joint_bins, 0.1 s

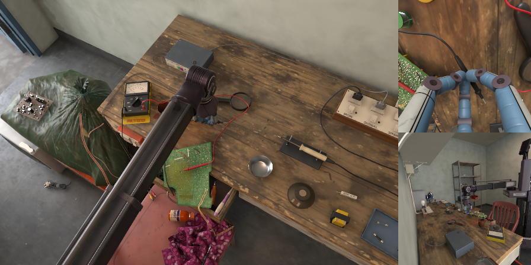R joints -49 265 265 0 -90 43, 692 731 74, 1 1 -100, 100 10 1, 0, tips 0 -5 147, 9 6 145, -7 4 146. Torso joints 620. Camera 631 169 1059, 2 47 -88, 97 -22 -10

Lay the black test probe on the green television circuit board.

128 125 125 128 130 143 0 128 128 128 128 128 128 128 128 128 128
